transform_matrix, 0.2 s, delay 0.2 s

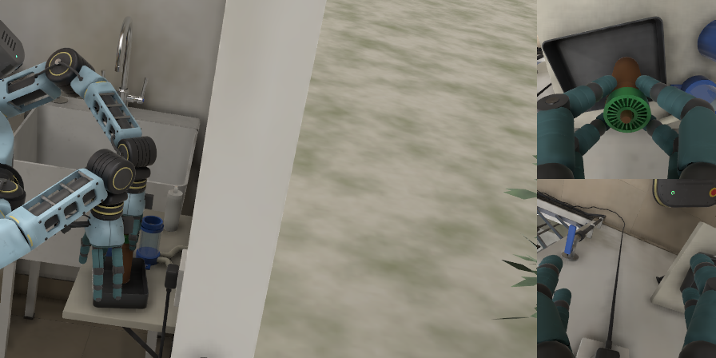R 243 -403 1046, 0 0 -100, 0 100 0, 112, tips 19 -66 131, 19 66 131, -19 66 131, -19 -66 131. L 369 -146 967, 0 0 -100, 39 92 0, 16, tips 19 16 131, 19 -16 131, -19 -16 130, -19 16 130. Base. Camera -143 -1748 1913, 43 81 -40, 90 -39 17
right matrix: -1.000 0.000 -0.001 0.243 0.000 1.000 0.001 -0.403 0.001 0.001 -1.000 1.046; gripper: 0.112; thumb: 0.019 -0.066 0.131; index: 0.019 0.066 0.131; middle: -0.019 0.066 0.131; ring: -0.019 -0.066 0.131
left matrix: -0.919 0.395 -0.002 0.369 0.395 0.919 0.000 -0.146 0.002 -0.001 -1.000 0.967; gripper: 0.016; thumb: 0.019 0.016 0.131; index: 0.019 -0.016 0.131; middle: -0.019 -0.016 0.130; ring: -0.019 0.016 0.130
base: 0.000 0.000 0.000

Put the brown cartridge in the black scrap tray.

left matrix: -0.919 0.394 -0.001 0.368 0.394 0.919 -0.001 -0.146 0.000 -0.002 -1.000 0.959; gripper: 0.001; thumb: 0.018 0.005 0.127; index: 0.019 0.002 0.123; middle: -0.019 0.001 0.123; ring: -0.019 -0.001 0.123
